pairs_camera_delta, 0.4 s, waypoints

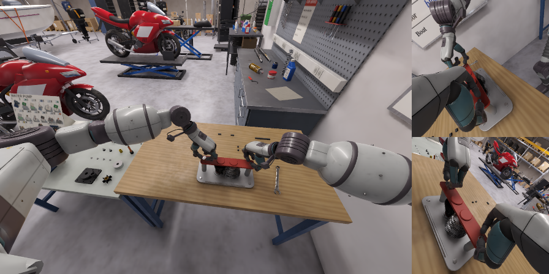R 219 129 668, 3 72 70, -41 -63 66, 6, tips 24 40 133, 26 77 135, 8 54 92. L -8 108 686, -2 72 70, -96 -20 18, 6, tips 24 -39 133, 26 -76 135, 9 -54 92. Base. Camera 671, 0 -72 -70

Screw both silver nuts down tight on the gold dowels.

R: position x=-1 y=-1 z=+1 rotation rx=-0.6 ry=-24.9 rz=-22.6 grip=-1 thumb thumb_x=+0 thumb_y=+0 thumb_z=+0 index index_x=+0 index_y=+0 index_z=+0 middle middle_x=+0 middle_y=+0 middle_z=+1 | L: position x=-2 y=+0 z=+1 rotation rx=+0.5 ry=-23.1 rz=-23.9 grip=+1 thumb thumb_x=+1 thumb_y=+1 thumb_z=+0 index index_x=+0 index_y=+0 index_z=+0 middle middle_x=+0 middle_y=+0 middle_z=+0 | base forward=+0 left=+0 turn_left=+0.0
